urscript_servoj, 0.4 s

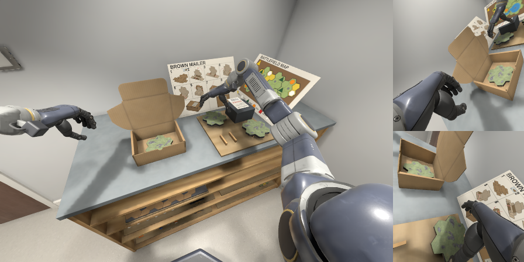R joints 37 84 -56 38 88 -82 -52, 659 -321 963, -2 -1 -100, 67 75 -2, 96, tips 15 -27 114, 21 121 115, 4 121 116, -13 122 112, -27 112 96. L joints 51 73 -51 96 73 -77 -1, 563 201 1054, 22 -14 -97, -81 53 -26, 28, tips 15 -25 124, 21 -69 125, 4 -68 125, -12 -69 121, -27 -71 109. Torso joints 512. Base. Head -19 43. Camera 113 -28 1378, 69 -25 -68, -33 -94 0
servoj([0.6493, 1.4633, -0.9839, 0.6552, 1.5289, -1.4392, -0.9064]) # right
rq_move(0) # right
set_thumb([0.015, -0.027, 0.114]) # right
set_index([0.021, 0.121, 0.115]) # right
set_middle([0.004, 0.121, 0.116]) # right
set_ring([-0.013, 0.122, 0.112]) # right
set_little([-0.027, 0.112, 0.096]) # right
servoj([0.8931, 1.2744, -0.8876, 1.6683, 1.2749, -1.3389, -0.0157]) # left
rq_move(181) # left
set_thumb([0.015, -0.025, 0.124]) # left
set_index([0.021, -0.069, 0.125]) # left
set_middle([0.004, -0.068, 0.125]) # left
set_ring([-0.012, -0.069, 0.121]) # left
set_little([-0.027, -0.071, 0.109]) # left
set_torso([0.512])
set_base([0.000, 0.000, 0.0000])
set_head([-0.3403, 0.7458])

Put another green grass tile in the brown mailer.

servoj([0.6171, 1.4812, -0.9832, 0.5918, 1.5171, -1.4242, -0.9157]) # right
set_thumb([0.015, -0.028, 0.114]) # right
set_index([0.021, 0.121, 0.114]) # right
set_middle([0.004, 0.122, 0.115]) # right
set_ring([-0.012, 0.121, 0.112]) # right
set_little([-0.027, 0.115, 0.094]) # right
set_thumb([0.015, -0.026, 0.124]) # left
set_index([0.021, -0.068, 0.125]) # left
set_ring([-0.013, -0.069, 0.121]) # left
set_base([0.000, 0.000, -0.0001])
set_head([-0.3384, 0.7459])
